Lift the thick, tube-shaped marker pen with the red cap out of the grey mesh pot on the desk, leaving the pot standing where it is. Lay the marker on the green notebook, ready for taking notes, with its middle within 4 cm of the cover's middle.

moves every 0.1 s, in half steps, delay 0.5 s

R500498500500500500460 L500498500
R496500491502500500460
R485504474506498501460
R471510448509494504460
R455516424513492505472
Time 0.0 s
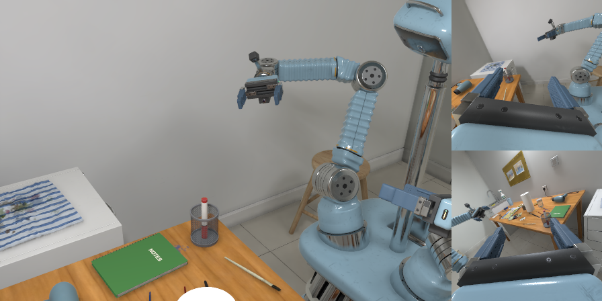C528 R523621554480507402405521521094e614618602 L583621442433507574570538561094e679614456

R443522407517492508500
R438526400519492508500
R435530397519490508500
R436532400517490506500
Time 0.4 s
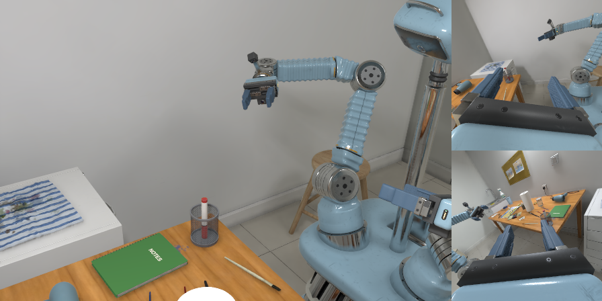C528 R521622549482510402404520520043e611617601 L583621442433507573570538561094e678614456

R436534400517490508500
R438536400517490508500
R441540399517490508500
R444542401517490508500
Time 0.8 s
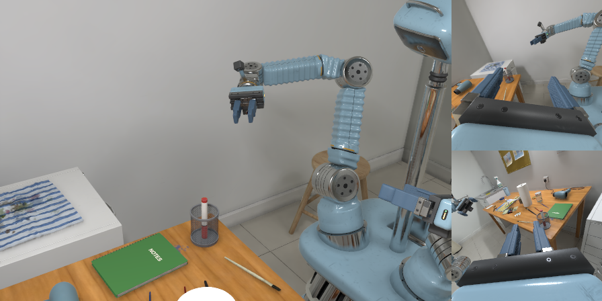C528 R509628531487521403402513516029e596613598 L583621442433507573570538561094e678614456

R452546401519488508500
R461550407519488508500
R474546424517488508500
R486538446513490505500
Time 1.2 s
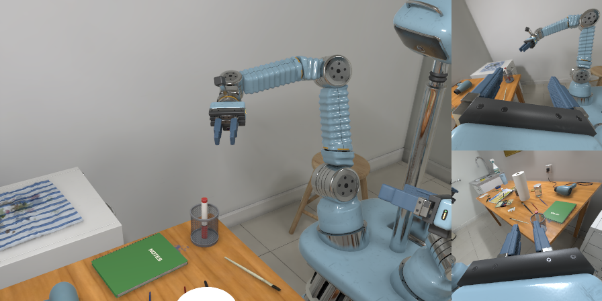C528 R497635511493531405401507509029e577610591 L583621442432507573570537561094e678614456

R497522469507494504500
R501508488
hold
hold
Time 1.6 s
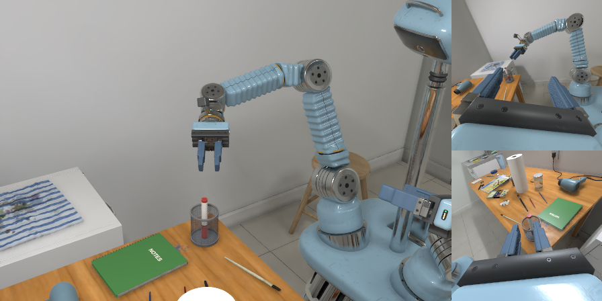C528 R490645494499542409400502501029e561612582 L583621442432507573570537561094e679614456

hold
hold
hold
R502494502
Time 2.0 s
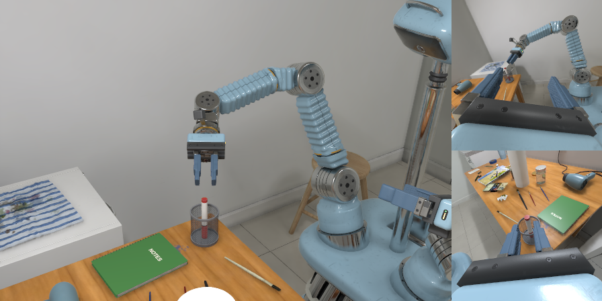C528 R489648490501545411400500499029e558612580 L583621442433507574570537561094e679614456

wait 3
R504508491
R506522481
R507540467
R507550459
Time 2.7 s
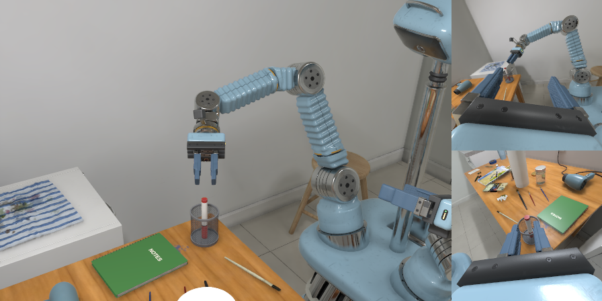C528 R489648490501545411400500499029e558612580 L583621442433507574570537561094e678614456

R507556450
R507554450
R507548452
R503554458
R500560465
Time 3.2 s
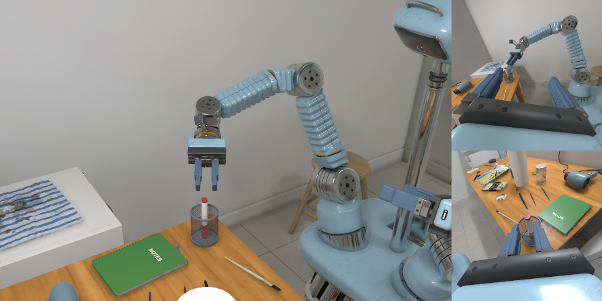C528 R490654484501545411400500499029e556613578 L583621442433507574570537561094e678614456

R495558474
R500552484
hold
hold
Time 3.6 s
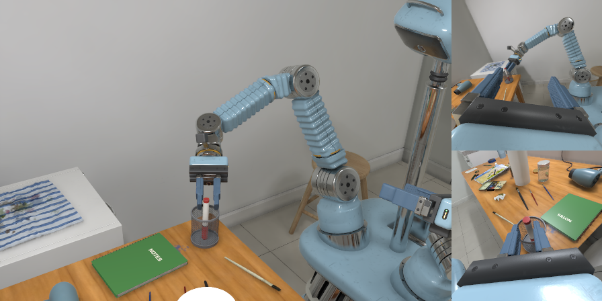C528 R491659477501543409400501499029e552613574 L583621442433507574570538561094e678614456

hold
hold
hold
hold
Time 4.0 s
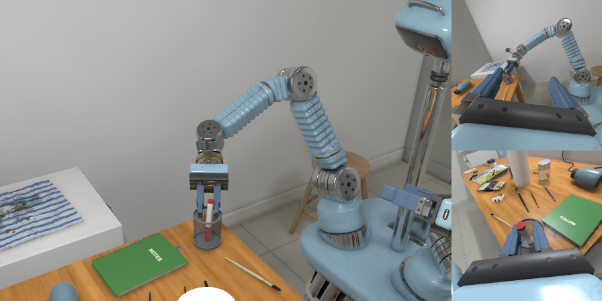C528 R491661473500543410400500499028e551614573 L583621442433507573570538561094e678614456

hold
hold
hold
hold
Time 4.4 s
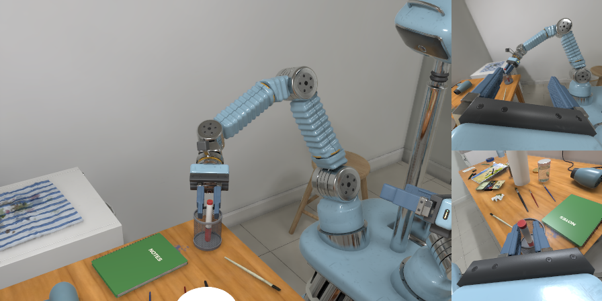C528 R491661473500544410400499500028e551614573 L584621442433507573570538561094e678614456

hold
hold
hold
L496498501
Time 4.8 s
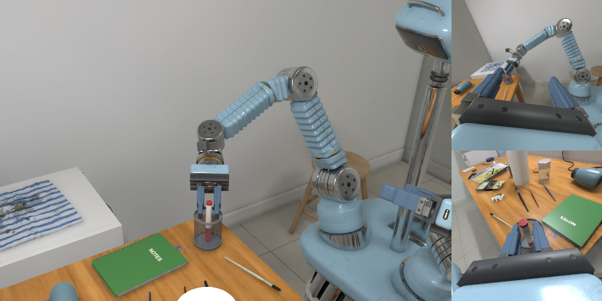C528 R491661473500544410400499500028e551614573 L584621442433507573570538561094e678614456

hold
hold
hold
hold
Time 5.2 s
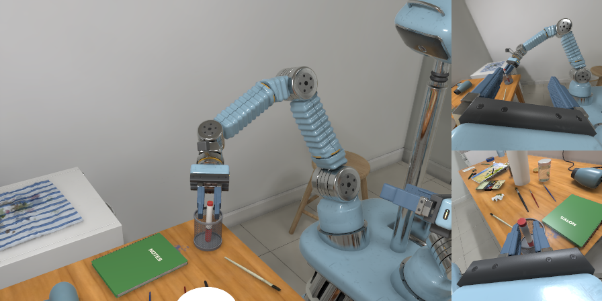C528 R491661473500544410400499500028e551614573 L584621442433507574570538561094e678614456

hold
hold
hold
hold
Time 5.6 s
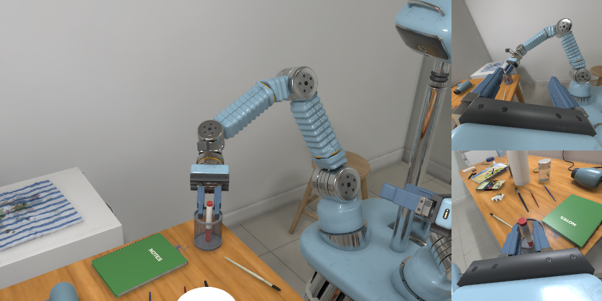C528 R492661473500544410400499499028e551614573 L584621442433507574570538561094e679614456

hold
hold
hold
hold
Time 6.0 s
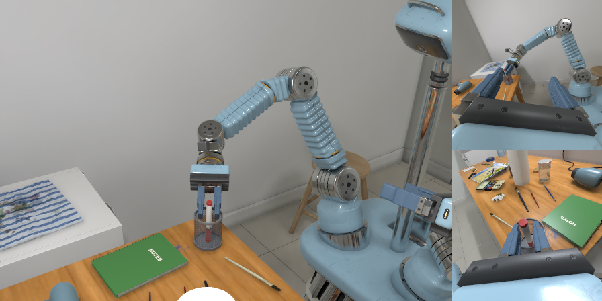C528 R492661473500544410400499499028e551614573 L584621442433507574570538561094e679614456

hold
hold
hold
hold
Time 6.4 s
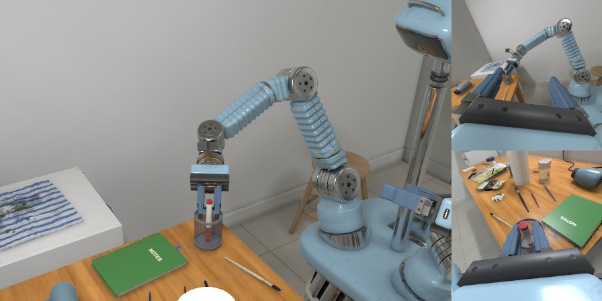C528 R492661473500544410400499499028e551614573 L584621442433507574570538561094e678614456

R498524502503500497503
R499504504
R501490504
R503480507
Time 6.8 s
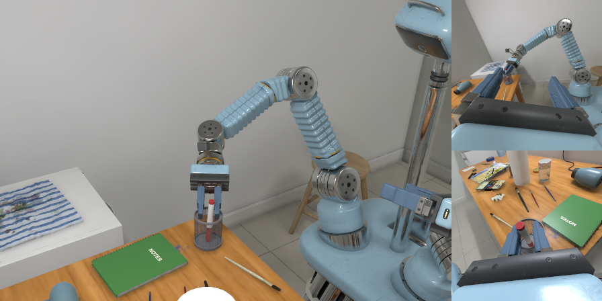C528 R492661473500544410400499499028e551614573 L584621442433507574570538561094e678614456

R503480507
hold
R502494502
hold
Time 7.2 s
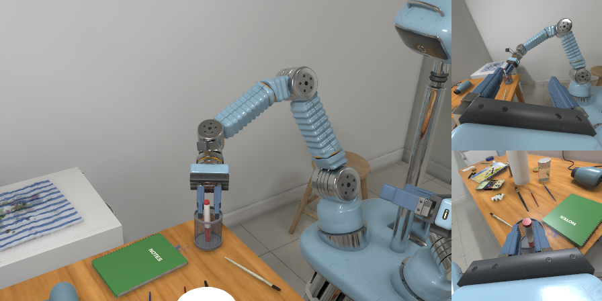C528 R491661473500545411400500500028e552614573 L583621442433507574570537561094e678615456

hold
hold
hold
hold
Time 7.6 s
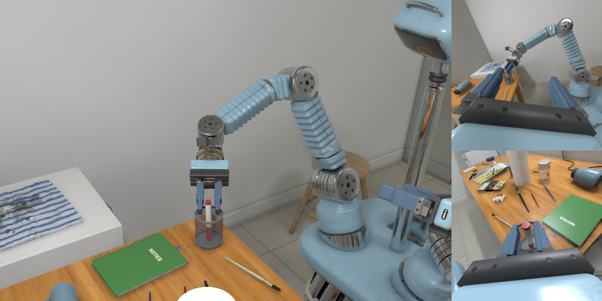C528 R492658474501545411400500499031e553613574 L583621442433507574570537561094e679615456

hold
hold
hold
R500498500500500500478
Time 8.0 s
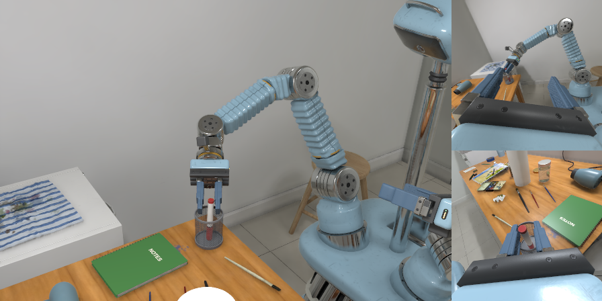C528 R492658474501545411400500499031e553613574 L583621442433507574570537561094e679615456

hold
hold
hold
hold
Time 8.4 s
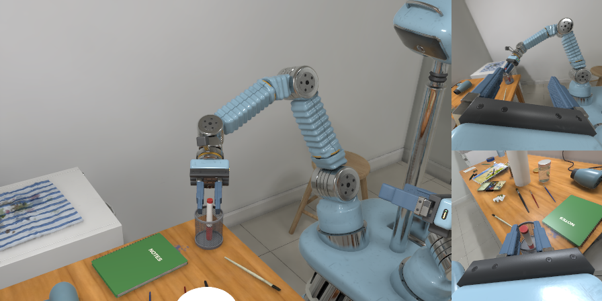C528 R492658474501545411400500499031e553613574 L583621442433507574570537561094e679615456

R502498502500500500495
hold
hold
hold
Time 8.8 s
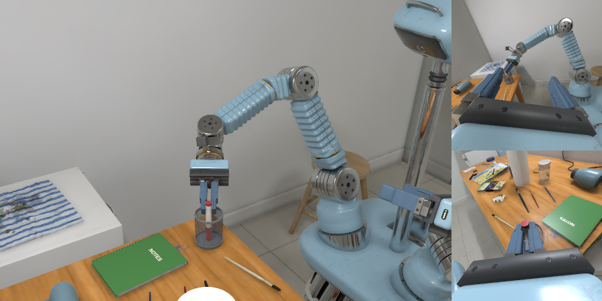C528 R492658474501545411400500499013e553613574 L583621442433507574570537561094e679615456

R502476500
R502452500502498502500
R509418498504498509500
R513404495508496518500
R523408489512494527500
R525426487517490533500
R524448483519488535500
R518466482519488535500
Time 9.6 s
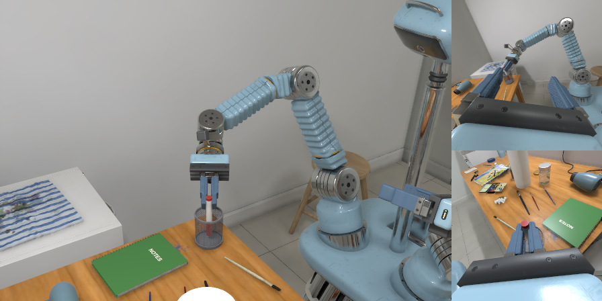C528 R492648473500547412400497498013e554613574 L583621442433507574570537561094e679615456

R509484479519488535500
R501496478521486535500
R491506475523486534500
R485512474523484534500
